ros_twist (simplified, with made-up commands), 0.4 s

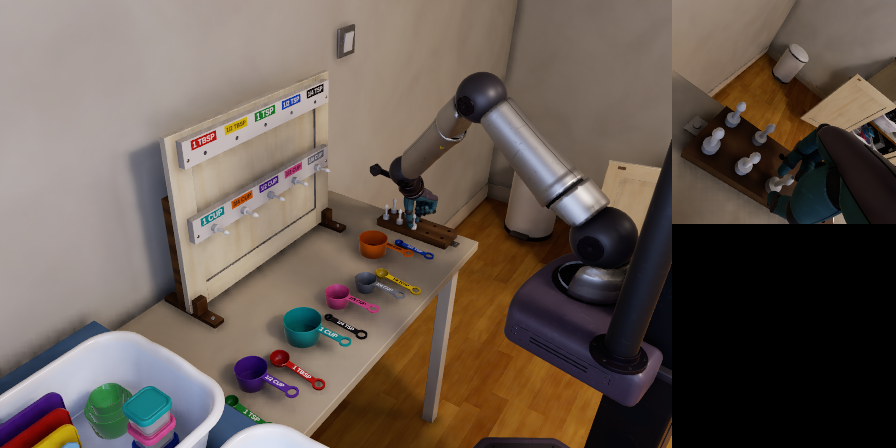R 614 -170 45, 0 0 -100, 17 -98 0, 9, tips 15 29 124, 15 64 125, 7 43 74, -10 40 66, -21 39 59. Base. Camera -231 987 904, 60 -60 -52, -70 -71 1

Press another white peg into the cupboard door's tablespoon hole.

twist: {linear: {x: 0.000, y: 0.000, z: 0.000}, angular: {x: 0.00, y: 0.00, z: 0.00}}
gripper: {position: 0.002}
thumb: {thumb_x: 0.000, thumb_y: 0.013, thumb_z: -0.001}
index: {index_x: 0.002, index_y: -0.014, index_z: 0.000}
middle: {middle_x: 0.000, middle_y: 0.000, middle_z: 0.000}
ring: {ring_x: 0.000, ring_y: 0.000, ring_z: 0.000}
little: {little_x: 0.000, little_y: 0.000, little_z: 0.000}
cmd_vel: {linear: {x: 0.000, y: 0.000}, angular: {z: 0.000}}
